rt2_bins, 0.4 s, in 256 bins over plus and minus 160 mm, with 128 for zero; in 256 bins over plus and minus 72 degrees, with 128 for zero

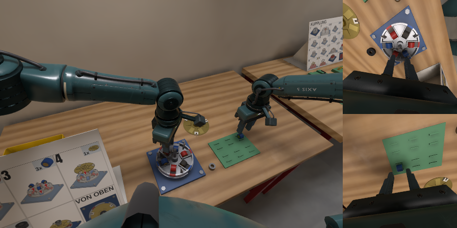R 477 -356 67, 0 0 -100, -26 97 0, 34. L 404 -42 124, 0 1 -100, -87 50 0, 26. Base. Head -8 45. Camera 110 -11 565, 70 -10 -71, -14 -99 0

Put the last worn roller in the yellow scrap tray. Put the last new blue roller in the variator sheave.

0 128 128 128 128 128 128 177 104 94 114 128 128 104 195 128 128 128 128 128
